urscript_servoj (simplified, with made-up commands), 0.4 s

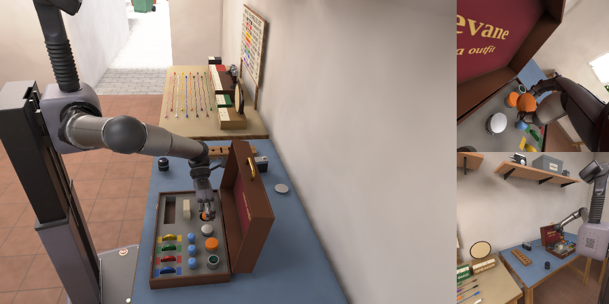R joints 138 59 16 116 69 93 -34, 393 -399 139, -2 -19 -98, -14 -97 19, 34, tips 13 15 104, 20 62 105, 5 62 105, -8 36 47. Torso joints 831. Base. Camera 194 -1010 803, 32 77 -56, 93 -36 4
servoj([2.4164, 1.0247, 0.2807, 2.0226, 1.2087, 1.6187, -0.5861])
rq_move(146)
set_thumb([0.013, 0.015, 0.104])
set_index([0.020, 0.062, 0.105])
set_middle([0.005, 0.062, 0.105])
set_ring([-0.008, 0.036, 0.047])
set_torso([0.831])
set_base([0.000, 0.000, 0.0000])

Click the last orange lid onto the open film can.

servoj([2.2715, 1.0771, 0.2586, 1.6915, 1.2642, 1.6046, -0.6068])
rq_move(194)
set_thumb([0.014, 0.033, 0.101])
set_index([0.019, 0.053, 0.103])
set_middle([0.005, 0.054, 0.102])
set_torso([0.832])
